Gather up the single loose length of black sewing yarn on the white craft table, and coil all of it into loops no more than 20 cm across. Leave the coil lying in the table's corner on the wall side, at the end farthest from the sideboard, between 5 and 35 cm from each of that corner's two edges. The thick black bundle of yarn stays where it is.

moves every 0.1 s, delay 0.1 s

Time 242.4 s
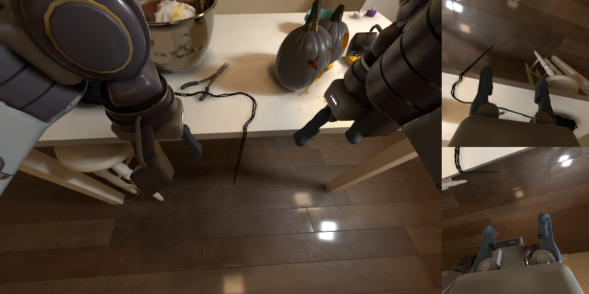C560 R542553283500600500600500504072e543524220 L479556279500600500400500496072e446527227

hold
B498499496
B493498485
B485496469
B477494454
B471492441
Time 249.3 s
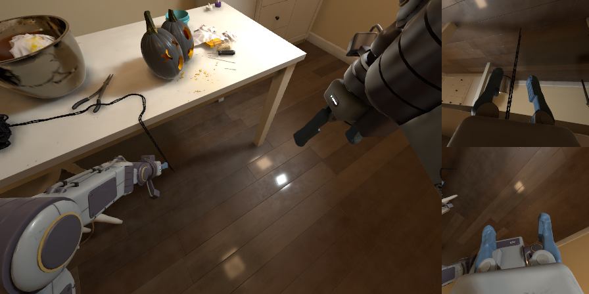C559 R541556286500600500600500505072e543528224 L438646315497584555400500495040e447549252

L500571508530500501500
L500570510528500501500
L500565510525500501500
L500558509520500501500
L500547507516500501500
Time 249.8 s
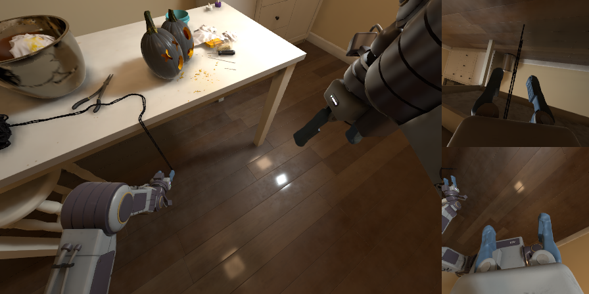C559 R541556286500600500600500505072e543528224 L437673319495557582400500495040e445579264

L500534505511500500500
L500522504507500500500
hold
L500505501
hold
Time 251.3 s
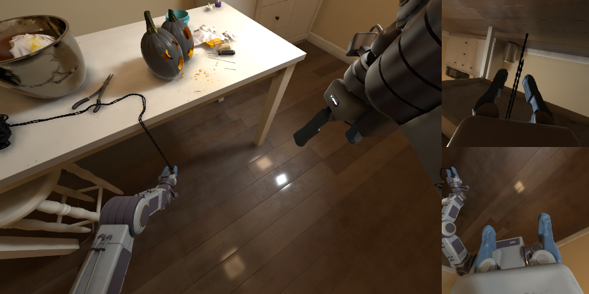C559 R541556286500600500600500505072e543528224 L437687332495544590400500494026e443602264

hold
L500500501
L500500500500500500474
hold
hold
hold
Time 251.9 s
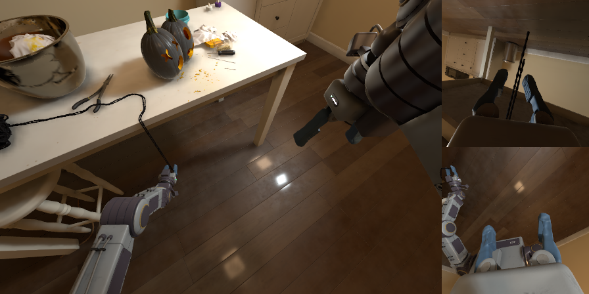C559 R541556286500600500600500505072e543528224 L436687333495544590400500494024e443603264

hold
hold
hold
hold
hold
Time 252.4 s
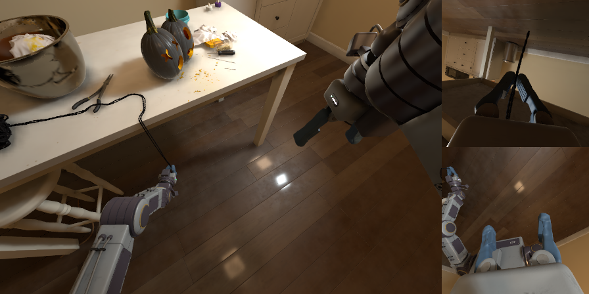C559 R541556286500600500600500505072e543528224 L436687333495544590400500494001e443603264

hold
hold
hold
hold
hold
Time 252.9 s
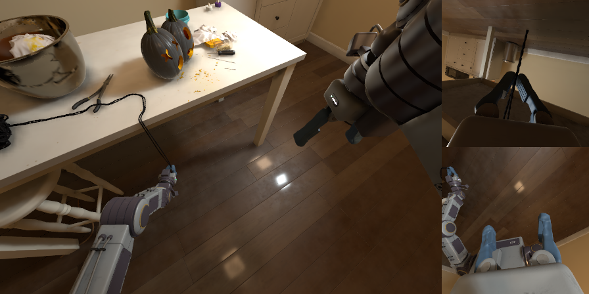C559 R541556286500600500600500505072e543528224 L436687333495544590400500494001e443603264

hold
hold
hold
hold
hold
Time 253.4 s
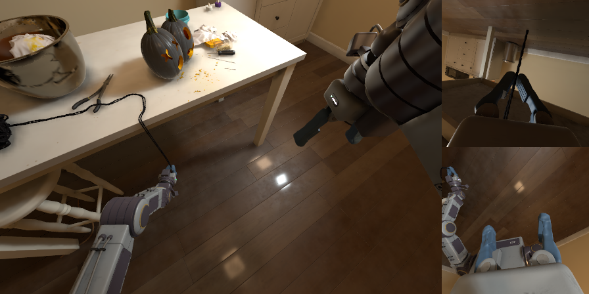C559 R541556286500600500600500505072e543528224 L436687333495544590400500494001e443603264

hold
hold
hold
hold
hold
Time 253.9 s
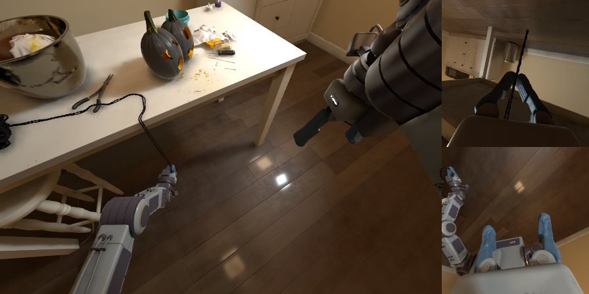C559 R541556286500600500600500505072e543528224 L436687333495544590400500494001e443603264

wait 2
L500497495497500500500
L501493487492500499500
L502485474483500499500
L503478461474500498500
L503468449466500498500
L502460442461499497500
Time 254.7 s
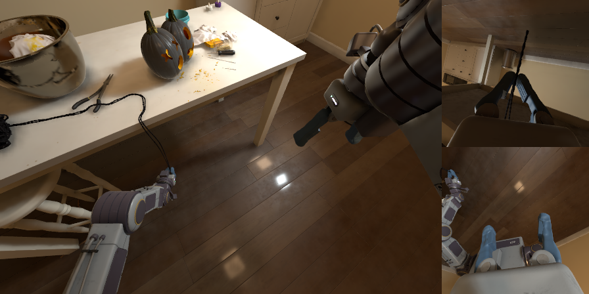C559 R541556286500600500600500505072e543528224 L437683327495555583400500494001e444592265

L502451444461497496500
L502443451464495495500
L502435463469492493500
L501428474475489493500
L500422484479485492500
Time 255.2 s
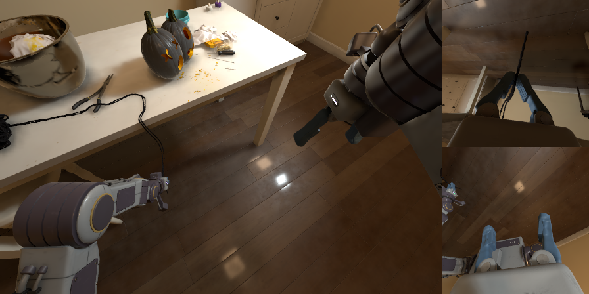C559 R541556286500600500600500505072e543528224 L438664308497587549401502489001e445560258

L499419492483482492500
L498417497486477491500
L497416501489473490500
L495415504493466488500
L492415507496459487500
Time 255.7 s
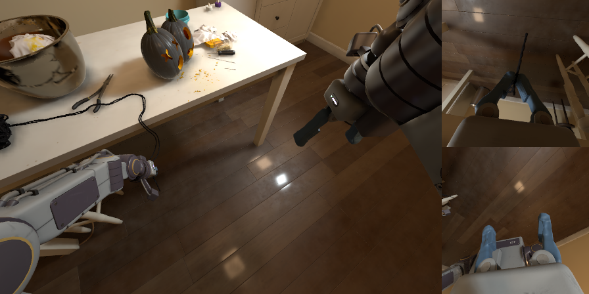C559 R541556286500600500600500505072e543528224 L437634304498596528407509464001e443540242

L490416510498453486500
L489416511500449485500
L488416513502447484500
L489416513504446482500
L490416515507446479500
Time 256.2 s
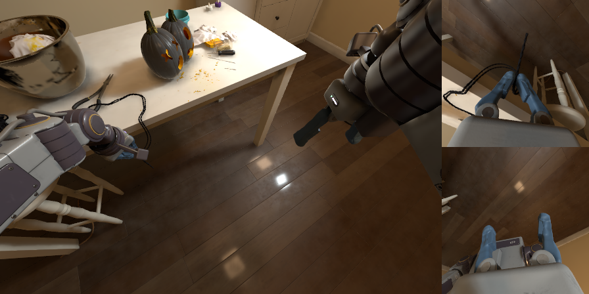C559 R541556286500600500600500505072e543528224 L434601308500597525447522418001e437532231

L491415516512447477500
L493416518518448473500
L494415519524449471500
L494415520529451469500
L493415519532453468500
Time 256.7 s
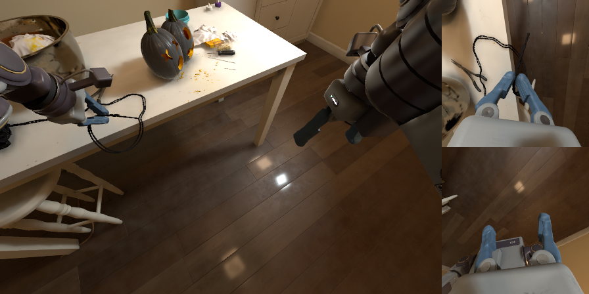C559 R541556286500600500600500505072e543528224 L431569314506590544521542411001e431531226

L488416515532457468500
L482417510532462468500
L475419504531469469500
L468421498530476470500
L462423493529482472500
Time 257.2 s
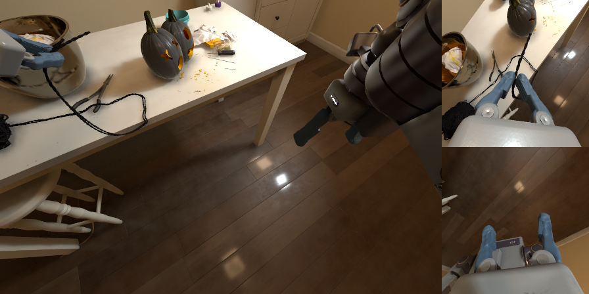C559 R541556286500600500600500505072e543528224 L426537320504561579578547460001e426530219

L457424489528486473500
L456425486528489474500
L457424484528491474500
L464424483530493476500
L471423481531495478500
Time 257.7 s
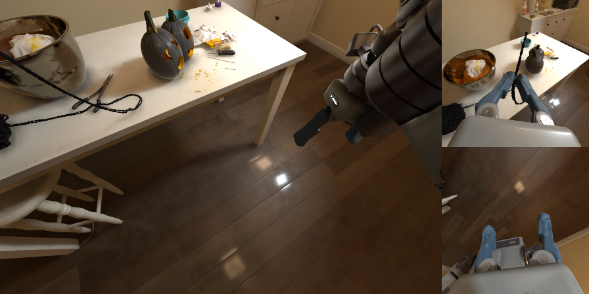C559 R541556286500600500600500505072e543528224 L411508316503527596597523490001e419531215

L482421479534497481500
L493418477536499484500
L502417476537500486500
L509419475537501488500
L512427476534501490500
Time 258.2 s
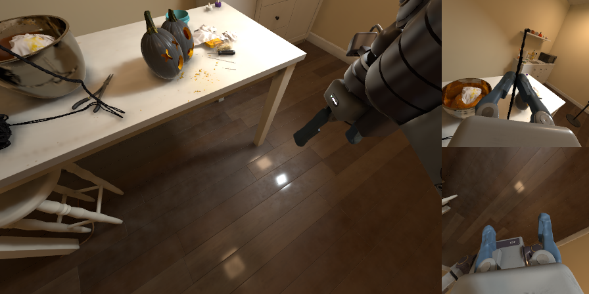C559 R541556286500600500600500505072e543528224 L405477308501484599600500499001e416533215

L512438479530501492500
L509454484523501495500
L506468489517501496500
L503482494
hold
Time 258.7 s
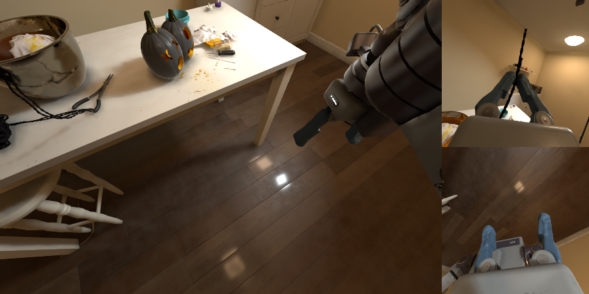C559 R541556286500600500600500505072e543528224 L409455301499450587599491495001e419532218

L500496499
hold
hold
hold
hold
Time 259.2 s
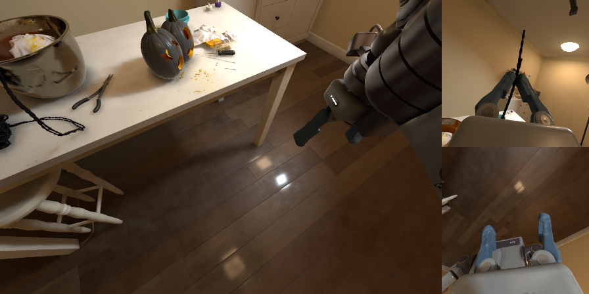C559 R541556286500600500600500505072e543528224 L409452300499446584599490495001e420532219

hold
hold
hold
hold
hold
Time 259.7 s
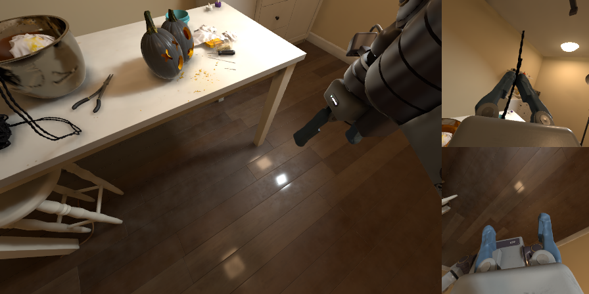C559 R541556286500600500600500505072e543528224 L409452300499446584599490495001e420532219

hold
hold
hold
hold
hold
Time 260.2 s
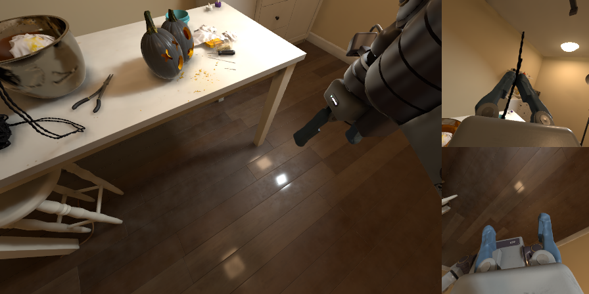C559 R541556286500600500600500505072e543528224 L409452300499446584599490495001e420532219

hold
R500499500 L500499500
R500496500e501496500 L500496500e500496499
R500492500e501492500 L500492500e500492499
R500487500e501487500 L500487500e499487498
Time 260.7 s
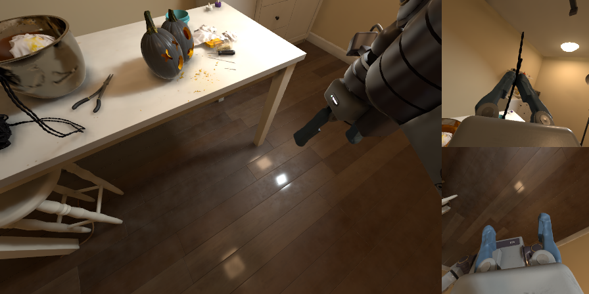C559 R541556286500600500600500505072e543528224 L409452300499446584599490495001e420532220

R500483500e500482500 L500483500e499483499
R500479500e500478500 L500479500e499479499
R500475500e500475500 L500475500e500475500
R500471500e499473500 L500470500e504472504
R500467500e499472501 L500466500e509470508
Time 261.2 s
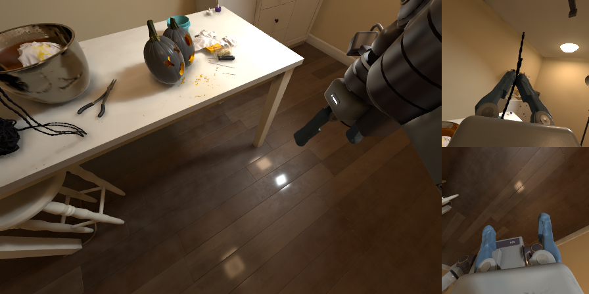C559 R542555287500600500600500504072e543526225 L410451302500446584599490494001e420531221

R500466500e498471501 L501465501e510470510
R500466500e499470501 L500466500e507470506
R500468500e500470501 L500468500e504470504
R500469500e500470500 L499470500e501470501
R500470500e500471500 L500470500e500471500
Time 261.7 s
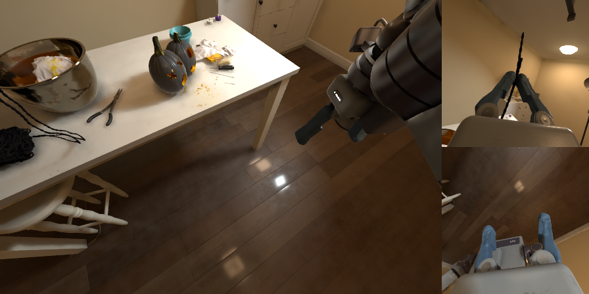C559 R539552289500600500600500506072e540526226 L407449302499446584599490495001e420530224

R500471500e500471500 L500470500e500471500
R500470500e500471500 L500470500e502471501
R500472500e500471500 L500471500e500471500
R500470500e500471500 L500470500e501471502
R500472500e500470500 L500471500e498471498
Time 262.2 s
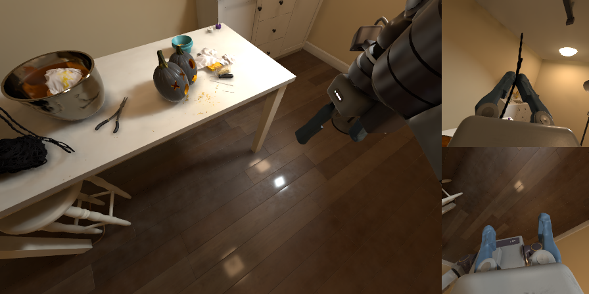C559 R544551284500600500600500506072e545525222 L411447297499446584599490495001e426529220

R500470500e500470500 L500470500e501470501
R500471500e500471500 L500471500e499471499
R500471500e500471500 L500471500e499471500
R500470500e500471500 L500470501e501471501
R500471500e500470500 L500470500e500471500
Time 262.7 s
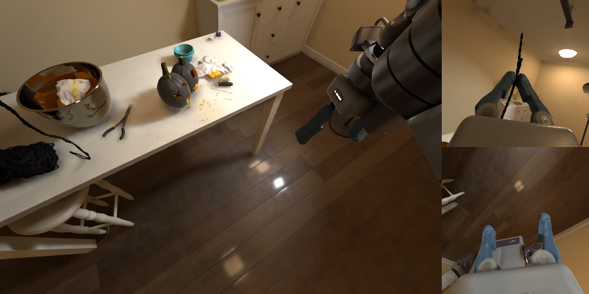C560 R541552286500600500600500505072e543525224 L409448300499446584599490494001e423529222

R500471500e501470500 L500471500e498470499
R500470500e500470500 L500470500e500470500
R500470500e501470500 L500470500e499470499
R500469500e500470500 L500469500e502470501
R500470500e500470500 L500470500e499470499
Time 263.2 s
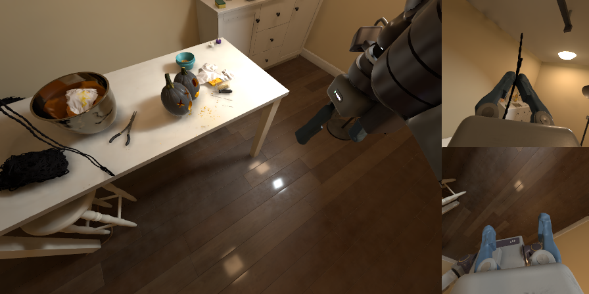C559 R544553286500600500600500504072e544526224 L412449301500446584599490494001e425530223

R500470500e500470500 L500470500e500470501
R500471500e500470500 L500471500e497470498
R500471500e500470500 L500470500e499470499
R500470500e500470500 L500470500e499470499
R500470500e500470500 L500470500e500470500
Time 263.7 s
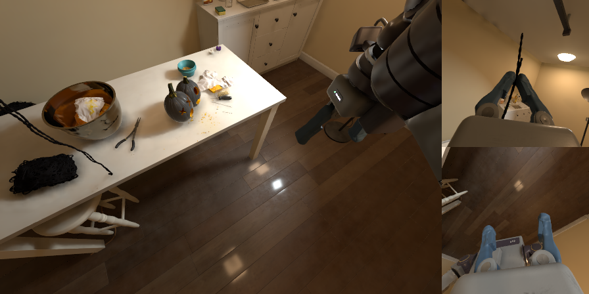C559 R543554287500600500600500505072e544527225 L411450301499446584599490494001e424531224

R500470500e500470500 L500470500e499470500
R500470500e500470500 L500470500e501470501
R500470500e500470500 L499470500e500470500
R500470500e501470500 L500470500e499470499
R500469500e500470500 L500469500e500470500
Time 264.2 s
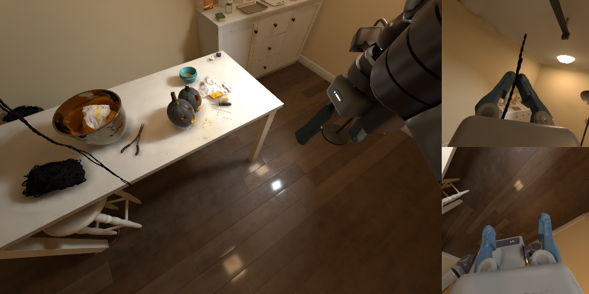C559 R543554287500600500600500506072e545527225 L411450300499446584599490495001e425531223

R500469500e500470500 L500469500e500470500
R500470500e500470500 L500470500e499470499
R500471500e501470500 L500471500e498470498
R500472500e501470500 L500471500e497471498
R500473500e501470499 L500473500e494471494
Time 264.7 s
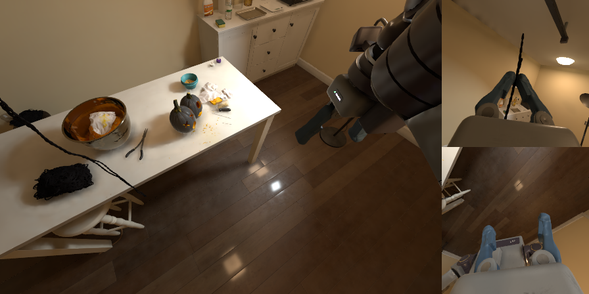C559 R543552287500600500600500506072e544525225 L410448300499446584599490495001e424529222

R500476500e502470499 L500476500e489471491
R500480500e502474499 L500480500e490476491
R500484500e501480499 L500484500e493482494
R500489500e501488500 L500489500e497488498
R500493500
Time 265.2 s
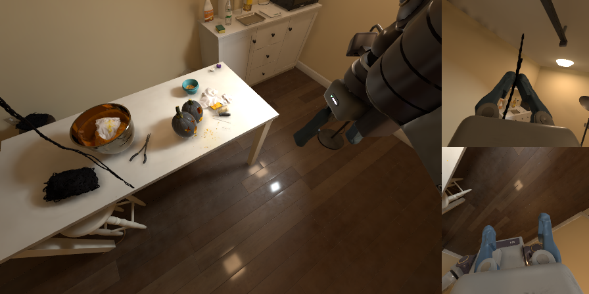C560 R542554284500600500600500505072e543525222 L409450299499446584599490494001e420530218

hold
hold
hold
hold
hold
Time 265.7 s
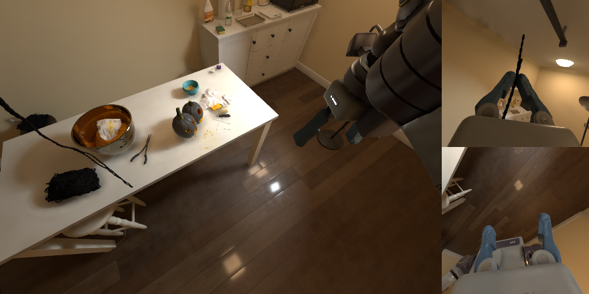C560 R542554284500600500600500505072e543526222 L409451299499446584599490494001e420530218

hold
hold
B501501500
B503506500
B505512500
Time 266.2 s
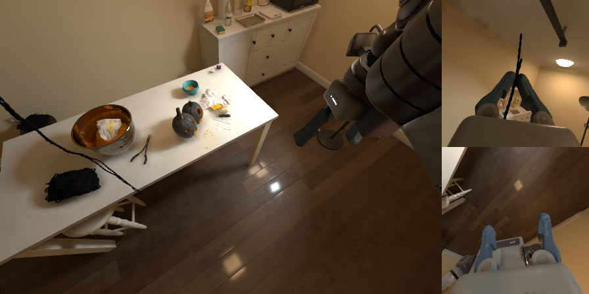C560 R541554284500600500600500505072e543526222 L409451299499446584599490494001e419530218

B508519500
B511526500
B513532500
B516538500
B518543500
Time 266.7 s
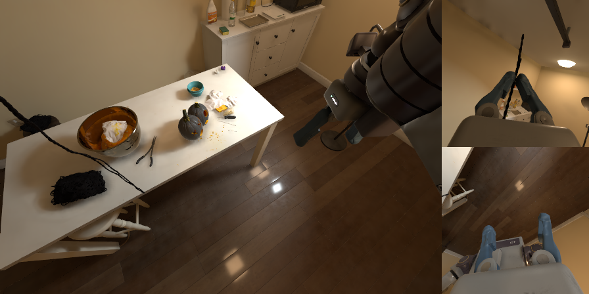C559 R538554285500600500600500505072e540526222 L406451299499446584599490495001e416531218

B521549500
B522553500
B524557500
B526561500
B527565500
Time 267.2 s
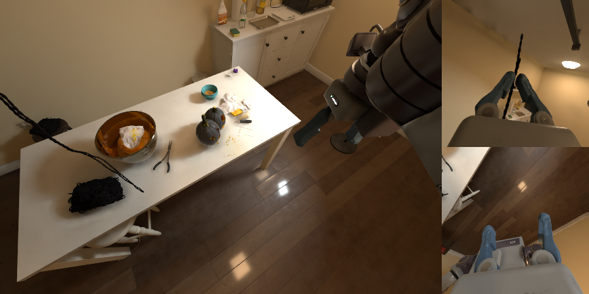C559 R540556288500600500600500505072e542528226 L408453302499446584599490495001e418532222

B528567500
B529569500
B530570500
B530572500
B530572500
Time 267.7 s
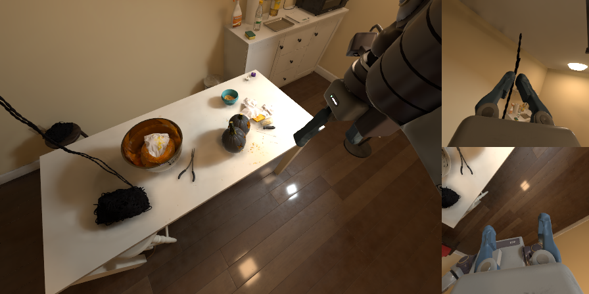C559 R539556289500600500600500506072e542527226 L407452302499446584599490495001e418532221

B530571500
B529569500
B528567500
B527565500
B527563500
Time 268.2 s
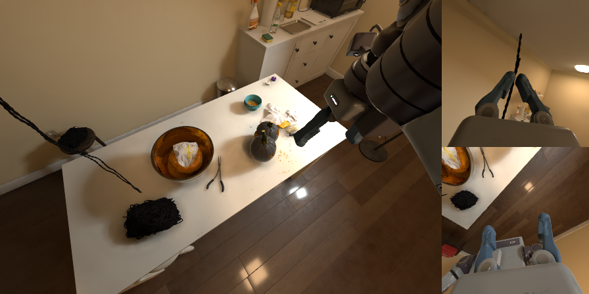C559 R536553287500600500600500505072e538525225 L404449302500446584599490494001e414529221

B525559500
B523555500
B521550500
B519545500
B517540500
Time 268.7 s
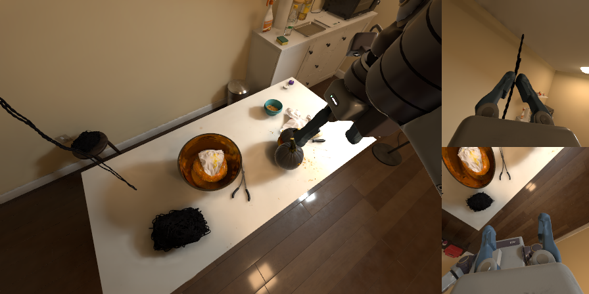C558 R546555286500600500600500504072e547526224 L414451301500446584599490494001e424531220

B514534500
B512528500
B509521500
B506514500
B503508500
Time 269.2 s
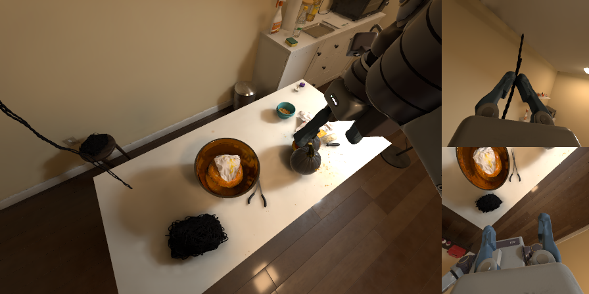C559 R542556288500600500600500506072e545528225 L410452300498446584599490495001e421532220

hold
hold
hold
hold
hold
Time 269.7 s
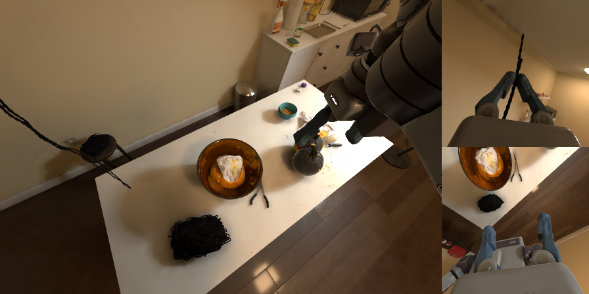C559 R538553287500600500600500505072e540525225 L406450301499446584599490494001e417529220

hold
hold
hold
hold
hold
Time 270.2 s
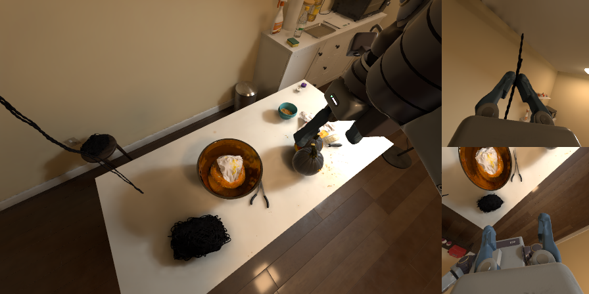C559 R538553287500600500600500505072e540525225 L406450301499446584599490494001e417529220

hold
hold
hold
hold
hold
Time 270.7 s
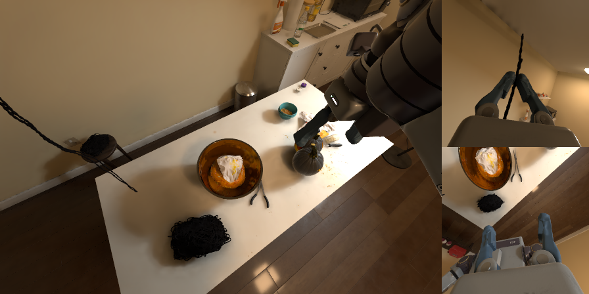C559 R538553287500600500600500505072e540525225 L406450301499446584599490494001e417529220

hold
hold
hold
hold
hold
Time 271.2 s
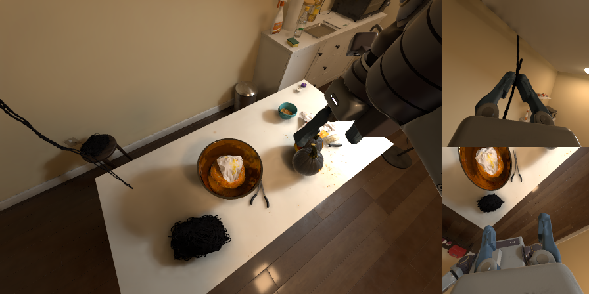C559 R538553287500600500600500505072e540525225 L406450301499446584599490494001e417529220

hold
hold
hold
hold
hold
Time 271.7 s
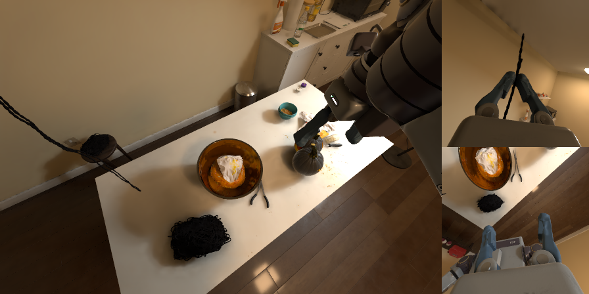C559 R538553287500600500600500505072e540525225 L406450301499446584599490494001e417529220

hold
hold
hold
hold
hold
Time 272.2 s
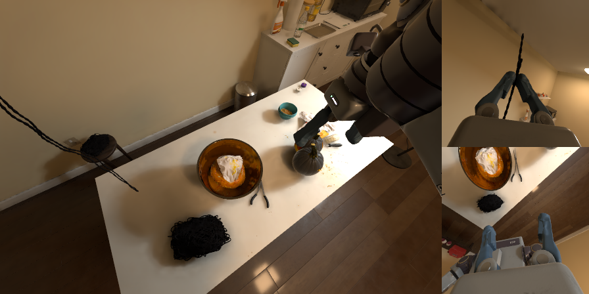C559 R538553287500600500600500505072e540525225 L406450301499446584599490494001e417529220

hold
hold
hold
hold
hold
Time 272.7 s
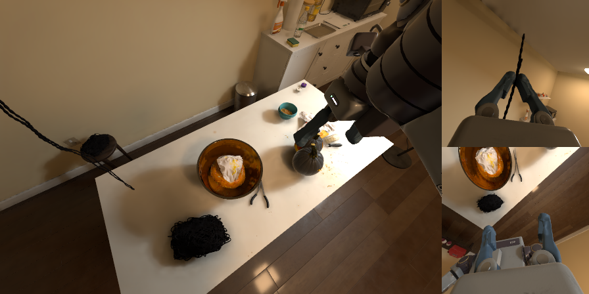C559 R538553287500600500600500505072e540525225 L406450301499446584599490494001e417529220

hold
hold
hold
hold
hold
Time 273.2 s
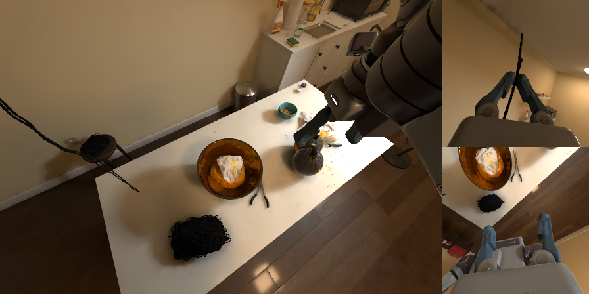C559 R538553287500600500600500505072e540525225 L406450301499446584599490494001e417529220

hold
hold
hold
hold
hold
